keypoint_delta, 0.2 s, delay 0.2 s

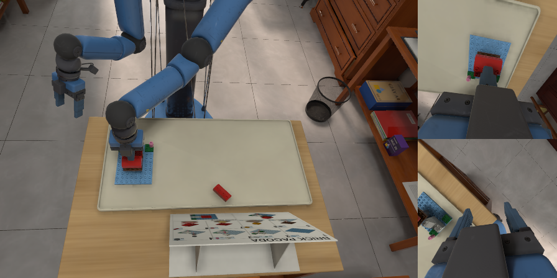R -387 808 595, -18 93 -31, -85 1 52, 74. L -158 830 435, 1 100 0, -100 1 -6, 0. Base. Camera 949, 10 84 53, 99 -12 0

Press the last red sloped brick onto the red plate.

R499501497501501501501501501 L501512499502501503502500503 B500500500
